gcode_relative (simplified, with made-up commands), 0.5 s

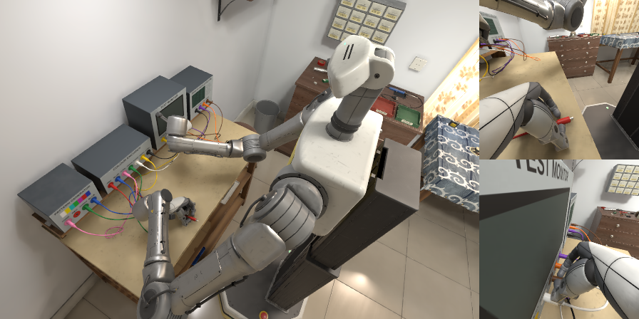R 693 -135 879, 46 3 -89, -3 -100 -5, 0, tips 18 43 122, 19 64 123, 7 48 68, -11 46 61. L 402 141 758, -49 -5 -87, -14 99 2, 6, tips 17 -35 123, 18 -67 124, 7 -47 80, -11 -43 71. Base. Camera 97 532 1744, 22 -61 -76, -87 -48 13

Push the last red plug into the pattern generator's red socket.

T1 G91 G1 X-2.8 Y-0.3 Z-0.1
T2 G91 G1 X0.1 Y0.4 Z-1.3 A0.0 B0.0 C0.0 S6.1
M100 (base) 0.4 -0.1 0.0
